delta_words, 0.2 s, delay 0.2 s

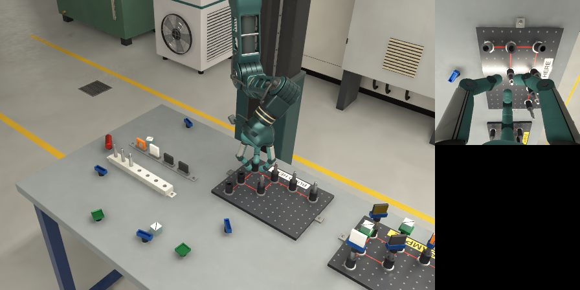R 129 799 1009, 1 100 2, 93 -2 36, 25, tips 0 -20 152, 18 11 152, -18 10 152. Base. Camera 1768, 1 59 81, 100 -2 0

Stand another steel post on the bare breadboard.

R left 93 down 1 away 27 cw 1 open 1t500500500i500500500m500501500 B500500500
